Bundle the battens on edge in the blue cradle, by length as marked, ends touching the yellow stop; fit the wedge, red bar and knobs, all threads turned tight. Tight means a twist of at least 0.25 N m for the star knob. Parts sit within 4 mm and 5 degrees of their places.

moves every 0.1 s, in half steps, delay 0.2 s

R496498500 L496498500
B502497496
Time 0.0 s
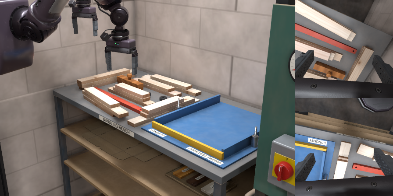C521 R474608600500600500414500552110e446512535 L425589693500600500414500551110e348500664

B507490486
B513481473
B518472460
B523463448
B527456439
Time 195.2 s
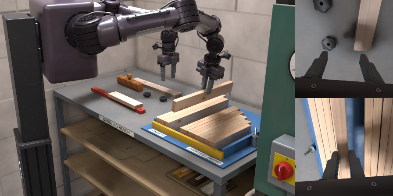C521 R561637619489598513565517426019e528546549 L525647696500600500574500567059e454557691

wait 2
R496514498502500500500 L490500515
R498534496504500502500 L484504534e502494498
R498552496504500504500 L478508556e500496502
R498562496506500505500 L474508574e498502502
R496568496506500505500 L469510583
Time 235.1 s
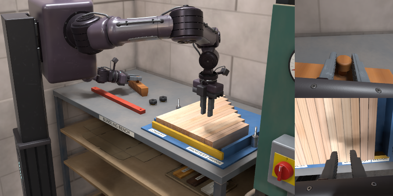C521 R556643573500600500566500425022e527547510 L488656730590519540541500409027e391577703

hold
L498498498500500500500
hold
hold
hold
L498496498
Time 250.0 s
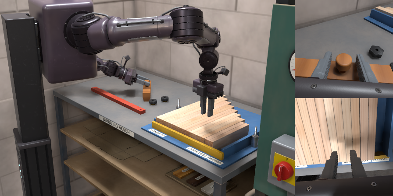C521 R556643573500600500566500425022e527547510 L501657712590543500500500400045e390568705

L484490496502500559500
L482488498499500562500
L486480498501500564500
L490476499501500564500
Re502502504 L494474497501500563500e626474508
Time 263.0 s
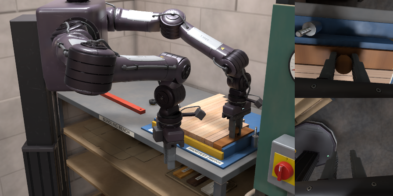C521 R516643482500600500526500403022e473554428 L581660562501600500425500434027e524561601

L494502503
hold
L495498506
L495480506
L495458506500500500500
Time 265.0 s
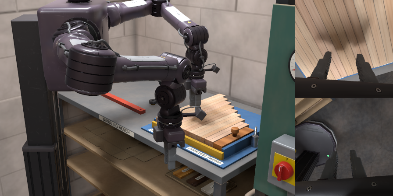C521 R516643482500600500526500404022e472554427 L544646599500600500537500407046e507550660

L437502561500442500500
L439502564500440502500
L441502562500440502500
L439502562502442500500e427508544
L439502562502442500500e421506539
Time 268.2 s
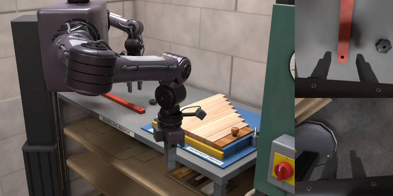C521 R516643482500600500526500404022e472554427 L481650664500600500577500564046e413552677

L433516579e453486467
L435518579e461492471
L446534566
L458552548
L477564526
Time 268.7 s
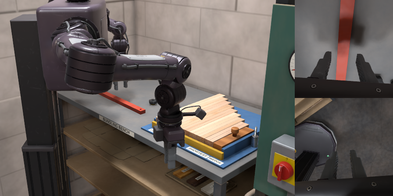C521 R516643482500600500526500403022e473554428 L462656685500600500577500564046e402548669

L493568507e518524518
L500554500
L498534498
L496516498
hold
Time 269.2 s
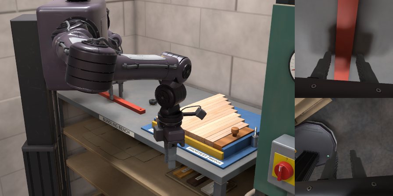C521 R516643483500600500526500403022e473553428 L459672690500600499577501563046e407553673

hold
L500498498500500498460
L500498498500500500460
L498498498500500500460
L498500500500500500460
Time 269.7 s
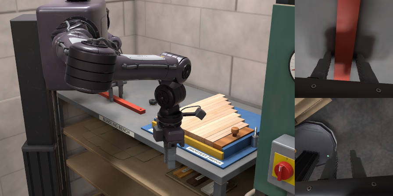C521 R516643482500600500526500403022e473553428 L459673690500600500577500564046e407553673

L498500500500500500470
hold
L498496500
L498476500
L498452500
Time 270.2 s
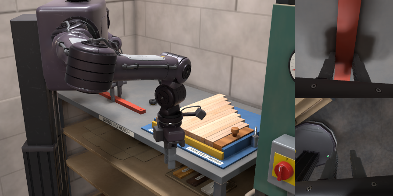C521 R516643482500600500526500403022e473553428 L459673690500600500577500564029e407553673

L498424498e469476474
L500402496e463474468
L507396489
L523406476
L549440457
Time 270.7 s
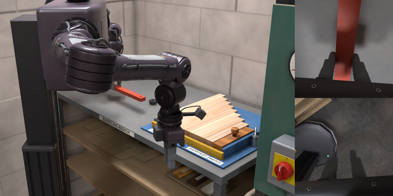C521 R516643482500600500526500404022e473554428 L460652689500600500577500564029e400546666

L571474440500500500500
L582494431e563500547
L582500429
L580500428
L580498428
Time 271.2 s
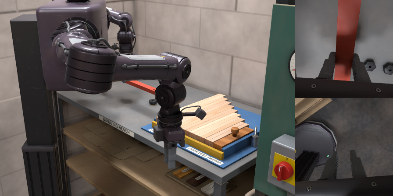C521 R516643483500600500526500403022e473553428 L479644674500600500577500564029e412545675

L580498428500498500500e600546543
L580498428
L582496429
L580498428498500498500
L580498430
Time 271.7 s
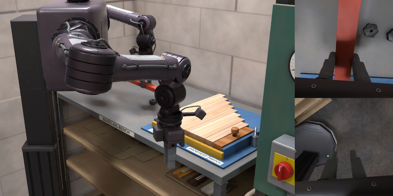C521 R516643483500600500526500404022e473554427 L502644654500600500576500564029e440555686

L580498428
L580500428500500500500
L580502428e620518469
L580504428e615498461
L580506428e608488452
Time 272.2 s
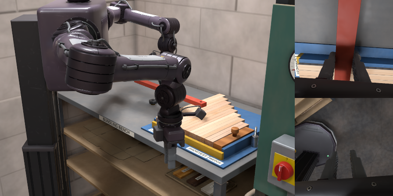C521 R516643482500600500526500403022e472554427 L526645635500600500576500565029e473562683

L580506430500498498500e603478443
Re506496503 L578504430e598466432
Re506500503 L580502430e591460424
L578500430e584456413
L576500434e572466411
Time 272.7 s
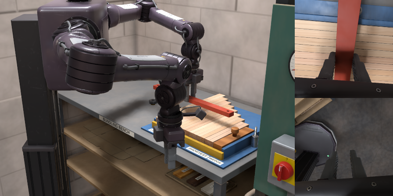C521 R516643482500600500526500403022e472553427 L549647616500600500575500566029e501555666

L571498440
L556498452
L536500468
L516498486
hold
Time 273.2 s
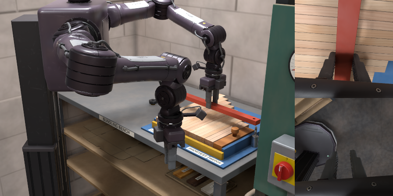C521 R516643482500600500526500403022e472554427 L567647601500600500576500566029e515551647

hold
L496498502500498500500
hold
hold
hold
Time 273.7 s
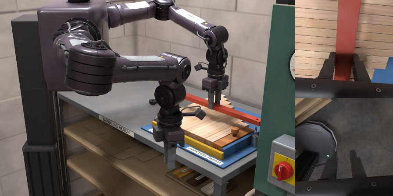C521 R516643482500600500526500403022e472554427 L567647600500600500575500566029e516552647

L498498502
L498500504
L498506504
L498508504
L498508502
L498508502
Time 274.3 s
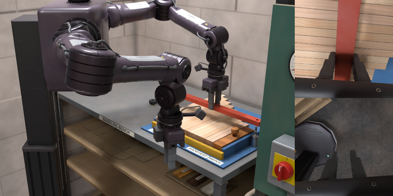C521 R516643482500600500526500404022e472554427 L567648600500600500575500566029e516552647

L498510502
L498510502
L498510502
L498510502
L498510502
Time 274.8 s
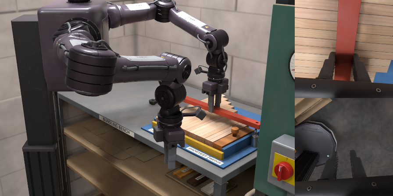C521 R516643482500600500526500404022e472554427 L568651601500600500575500566029e516554646

L498508500
L498508500
L498508500
L498510502
L498510502
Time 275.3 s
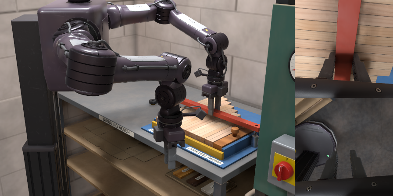C521 R516643482500600500526500404022e472554427 L568655601500600500575500566029e516556646

L498510502
L498508500
L498508500
L498508500
L498510500
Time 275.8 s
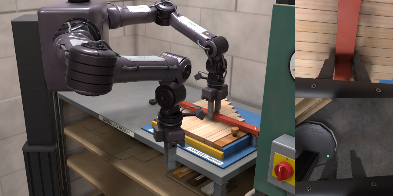C521 R516643482500600500526500403022e472554427 L568658601500600500575500566029e517557645

hold
L498498500
hold
hold
hold
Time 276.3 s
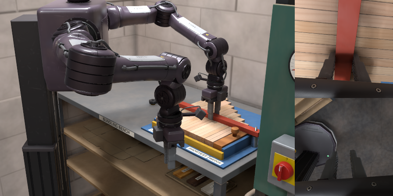C521 R516643482500600500526500403022e472554427 L568659601500600500575500566029e517558645

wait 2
R510498517500496500533 L498498500498500500515
R522498537500492500500 L498496500
R538500557500488500500 L500478500500500500500
R549500570500486500500 L498456504
R552498578500484500500 L490436515
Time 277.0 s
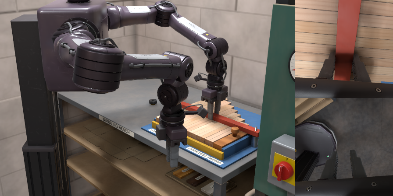C521 R520643487500600500530500405023e482552432 L568658600500600500575500566039e517557645

R553498582500482498500 L483428530e481456530
R555498585500482498500 L467448557e469452543
R555498583500482500500e578482579 L453478579
R555498585500482500500e571474586 L448494591
R555496583500482498500e560478589 L449498593
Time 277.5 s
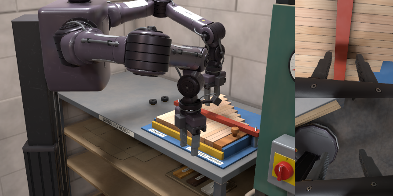C521 R535644509500600500545500411055e506548450 L563644609501600500575499566044e508547657

R555498581500482498500e553490588 L450500591
R556498579500482500500 L450498587
R556498579502482500500 L452498583
R556500579502482498500 L457498576
R556500579500484498500 L466498557
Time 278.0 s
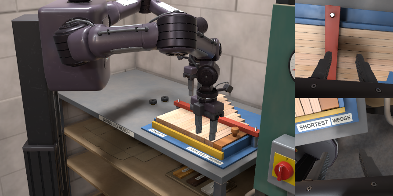C521 R551643533499600500560500420055e520546475 L549643635500600500575500566044e489548675

R556500577500484500500 L476498538
R552498572500482500500 L488498517
R549498566500484498500
R537498550502488498500 L498498498500500500500
R523498531502492498500
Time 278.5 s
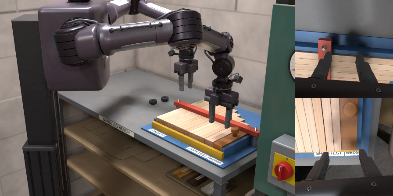C521 R567643555499600499573500432055e524548502 L542643646500600500575500566044e481550679

R511498513
L496496496
R496498498
hold
B500500501
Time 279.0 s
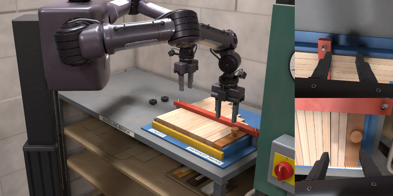C521 R572644562500600500576500435055e524549509 L542643646500600500575500566044e481550679

B500501508
B499502522
B497504538
B496505550
B496506560
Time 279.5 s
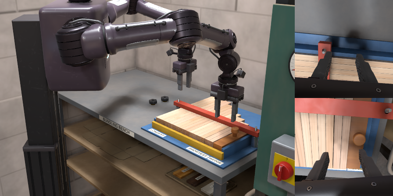C521 R571644568500600501579500439055e526549515 L538643651500600500572500569044e472550683

B496507566
B495507568
B495507567
B496506562
B497505553
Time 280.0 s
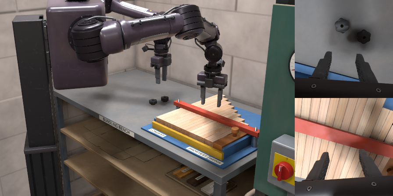C521 R561644605500600500591500459055e530549543 L509643678500600499553500585044e436550693

B497504540
B498502526
B499501512
B500501509
B500502519
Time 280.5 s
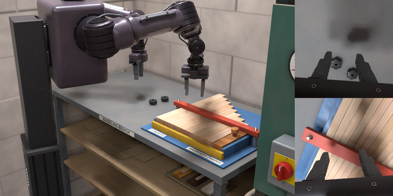C521 R549643627500600500597500475055e530549559 L486643691501600499539500592044e416550694

B500504536
B499506550
B499508560
B499509566
B499509568
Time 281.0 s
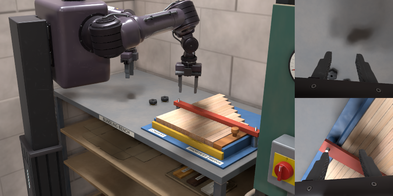C521 R540644644500600500599500487055e527549576 L469643699500600500527500596044e395550693

B499508566
B499507561
B499506552
B499504539
B499503525
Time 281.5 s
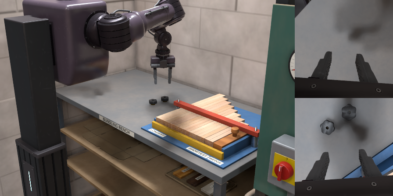C521 R512643673500600500599500512055e518549603 L430643709500600500502500600044e362550685

B500501510
hold
hold
hold
hold
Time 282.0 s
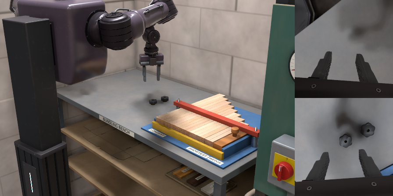C521 R505643679500600500598500518055e516549608 L421643709500600500496500600044e356550682

hold
R498498496
L502498496
hold
hold
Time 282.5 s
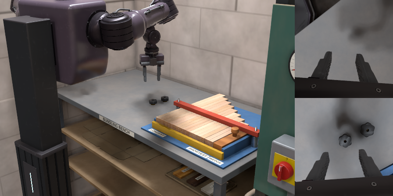C521 R504643679500600500598500518055e516549608 L420643709500600500496500600044e356550682

R500498496
R501508494
R501530492
R503556490
R505576491
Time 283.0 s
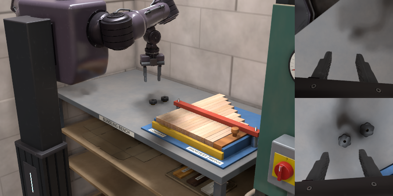C521 R505645678500600500598500518055e516551608 L421643709500600500496500600044e356550682

R503584492
R501582494
R500568496
R498548498
R500528496
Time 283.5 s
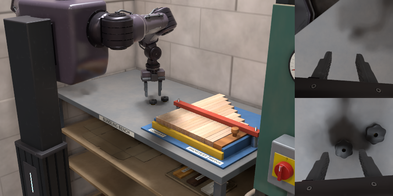C521 R506667677500600500598500518055e513564610 L421643709500600500496500600044e356550682

R500510496
hold
hold
R500498496500500500460
R500498496500500500460
